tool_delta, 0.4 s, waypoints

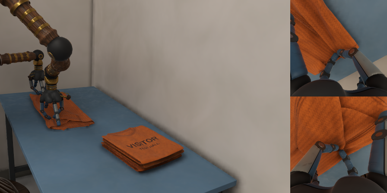R -518 671 1615, -2 100 3, -84 0 -54, 9, tips 0 -13 175, 140 0 163, 0 15 176, -143 0 160. L -739 657 2020, 0 100 0, -84 0 -54, 0, tips 0 6 176, 146 0 157, 0 -13 176, -145 0 159. Base. Camera 1489, 2 30 96, 100 -7 0

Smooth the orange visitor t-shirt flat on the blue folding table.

R501500504500500500509t500495503i504500497m500503502r500500500 L499498486500500500500t500487491i500500500m500515491r498500499 B500500500
